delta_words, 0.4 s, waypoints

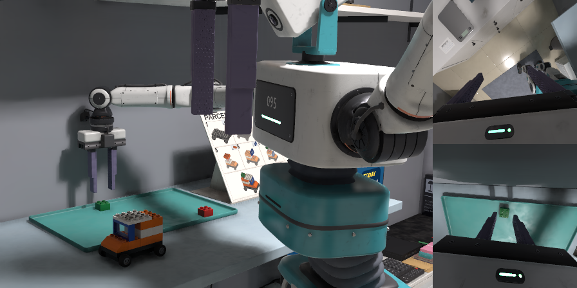R -318 435 1622, 0 100 0, 78 0 62, 46. L 4 79 606, 0 100 0, -27 0 96, 128. Base. Camera 507, 0 18 98, 100 -2 0

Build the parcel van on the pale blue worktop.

R left 1 down 48 near 3 tipaway 0 L right 0
